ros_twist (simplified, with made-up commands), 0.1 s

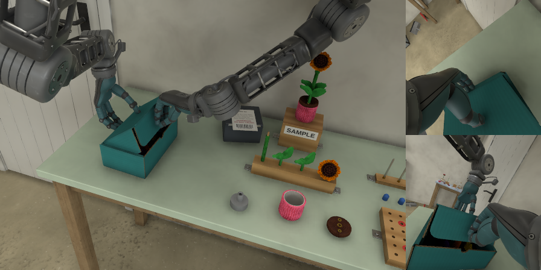R 298 87 904, 30 32 -90, 85 33 40, 0, tips 14 41 124, 21 50 125, 4 49 124, -13 51 122. L 380 163 887, -49 -51 -71, -42 -58 70, 67, tips 15 -6 124, 21 -88 125, 4 -89 125, -12 -88 121. Base. Camera -440 314 1452, 71 -35 -61, -40 -91 5

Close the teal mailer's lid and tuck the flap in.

right_twist: {linear: {x: -0.029, y: -0.021, z: -0.067}, angular: {x: 0.18, y: -0.19, z: 0.00}}
right_gripper: {position: 0.000}
right_thumb: {thumb_x: 0.000, thumb_y: 0.000, thumb_z: 0.000}
right_index: {index_x: 0.012, index_y: 0.011, index_z: 0.004}
right_middle: {middle_x: 0.000, middle_y: 0.000, middle_z: 0.000}
right_ring: {ring_x: 0.000, ring_y: 0.000, ring_z: 0.000}
left_twist: {linear: {x: -0.018, y: -0.013, z: -0.013}, angular: {x: 0.45, y: -0.44, z: -0.01}}
left_gripper: {position: 0.066}
left_thumb: {thumb_x: 0.000, thumb_y: 0.000, thumb_z: 0.000}
left_index: {index_x: 0.000, index_y: 0.000, index_z: 0.000}
left_middle: {middle_x: 0.000, middle_y: 0.010, middle_z: 0.001}
left_ring: {ring_x: 0.000, ring_y: 0.000, ring_z: 0.000}
cmd_vel: {linear: {x: 0.000, y: 0.000}, angular: {z: 0.00}}
